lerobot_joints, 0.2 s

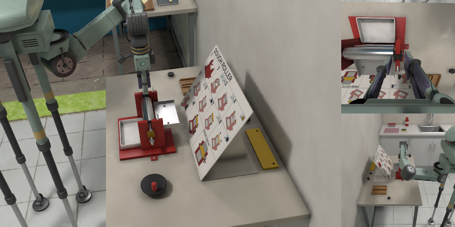R joints -32 111 69 117 -118 -98 -91, 553 -208 166, 0 0 -100, -1 100 0, 31. Torso joints 606. Base. Camera 532 -1299 889, 8 78 -62, 99 -14 -5
{"j1.pos": -32.1, "j2.pos": 111.0, "j3.pos": 69.1, "j4.pos": 116.6, "j5.pos": -118.2, "j6.pos": -97.7, "j7.pos": -91.0, "grip.pos": 26, "t1.pos": 606.3, "forward.pos": 0.0, "left.pos": 0.0, "turn_left.pos": 0.0}

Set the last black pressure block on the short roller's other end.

{"j1.pos": -34.6, "j2.pos": 114.4, "j3.pos": 66.1, "j4.pos": 110.9, "j5.pos": -121.4, "j6.pos": -99.6, "j7.pos": -92.8, "grip.pos": 29, "t1.pos": 606.8, "forward.pos": -0.1, "left.pos": 0.0, "turn_left.pos": 0.0}
